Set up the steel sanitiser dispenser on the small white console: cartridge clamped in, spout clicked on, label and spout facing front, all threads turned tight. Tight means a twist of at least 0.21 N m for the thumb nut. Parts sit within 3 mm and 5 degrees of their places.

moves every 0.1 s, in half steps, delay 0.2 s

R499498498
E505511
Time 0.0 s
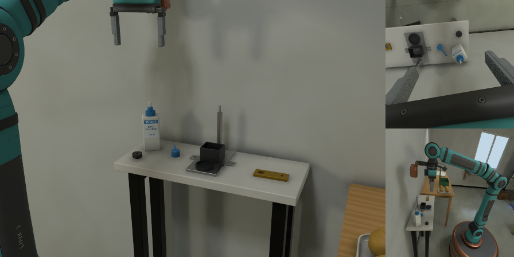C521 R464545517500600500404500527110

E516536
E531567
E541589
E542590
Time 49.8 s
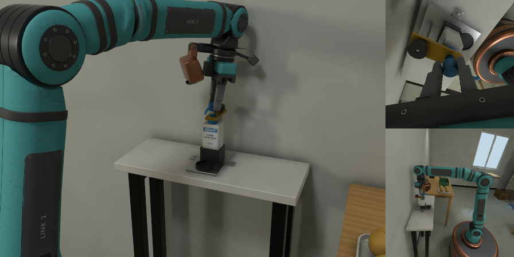C521 R513588519485599495529500404025

R496506499
R496514499
R496522499
R499530498
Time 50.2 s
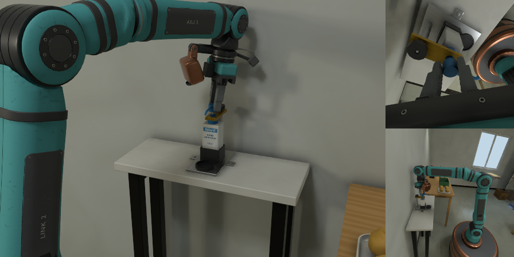C521 R513589519485599495529500404025

R499536498
R498538499
hold
hold
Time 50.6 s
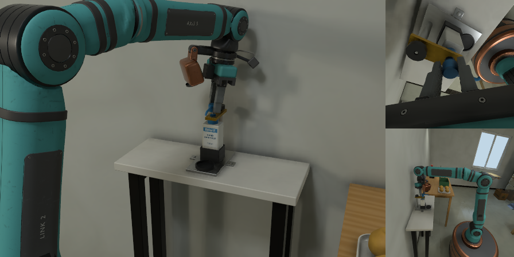C521 R512591519485599496529500404026

hold
R499512498
R499500498
R499496498
R499494498
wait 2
R499494498500500500517
hold
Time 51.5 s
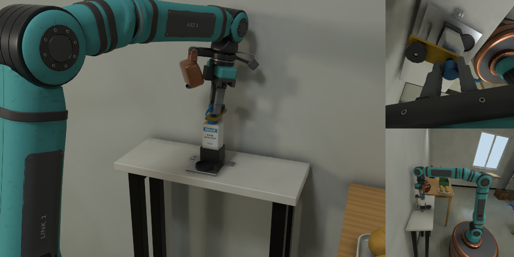C521 R512591519485599495528500404025

hold
hold
R498494499
R498482499
R497466497500500500509
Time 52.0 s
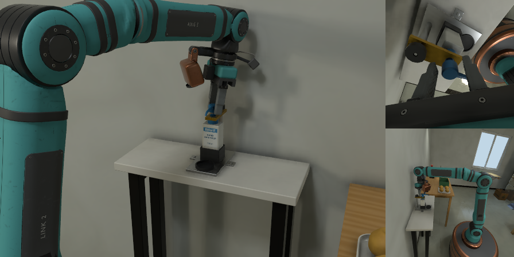C521 R513590519485599495528500404042

R493444488
R487428475500500500516
R478428454
R469442437501500498506
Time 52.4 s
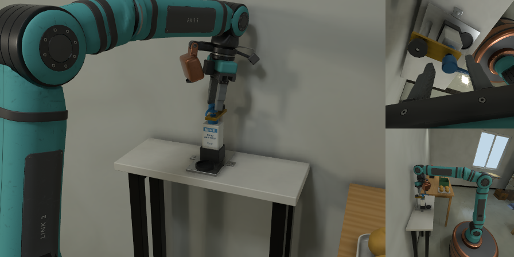C521 R512586519484599495528500404051

R470458439
R476470453
R488484476
hold
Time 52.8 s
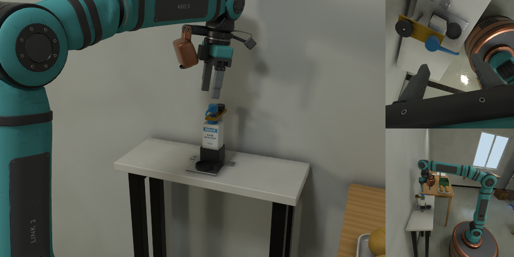C521 R508575509485599496528500404070

hold
hold
hold
hold
